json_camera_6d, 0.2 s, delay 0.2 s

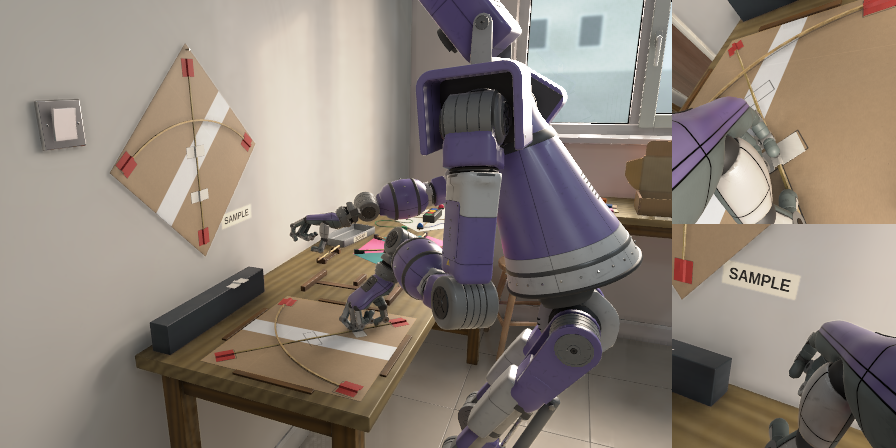R -98 68 1482, -49 87 -3, -85 -47 24, 29, tips 16 16 107, 16 78 107, 6 44 74, -10 40 66. L 72 250 1202, 11 95 30, 94 -19 27, 22, tips 16 -20 107, 17 -71 103, 6 -44 74, -10 -40 66. Base. Camera 561, -2 -96 -27
{"right": {"position": [-0.098, 0.068, 1.482], "rotation": [-0.196, -0.141, -0.971, -0.851, -0.467, 0.239], "gripper": 0.029, "thumb": [0.016, 0.016, 0.107], "index": [0.016, 0.078, 0.107], "middle": [0.006, 0.044, 0.074], "ring": [-0.010, 0.040, 0.066]}, "left": {"position": [0.072, 0.250, 1.202], "rotation": [-0.318, -0.252, 0.914, 0.942, -0.192, 0.274], "gripper": 0.022, "thumb": [0.016, -0.020, 0.107], "index": [0.017, -0.071, 0.103], "middle": [0.006, -0.044, 0.074], "ring": [-0.010, -0.040, 0.066]}, "base": [0.000, 0.000, 0.000]}

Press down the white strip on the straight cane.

{"right": {"position": [-0.098, 0.069, 1.483], "rotation": [-0.196, -0.141, -0.970, -0.852, -0.466, 0.240], "gripper": 0.029, "thumb": [0.015, 0.016, 0.107], "index": [0.016, 0.078, 0.107], "middle": [0.006, 0.044, 0.075], "ring": [-0.009, 0.040, 0.066]}, "left": {"position": [0.076, 0.253, 1.204], "rotation": [-0.313, -0.246, 0.917, 0.942, -0.206, 0.266], "gripper": 0.023, "thumb": [0.016, -0.020, 0.106], "index": [0.017, -0.073, 0.107], "middle": [0.006, -0.044, 0.074], "ring": [-0.010, -0.040, 0.066]}, "base": [0.000, 0.000, 0.000]}
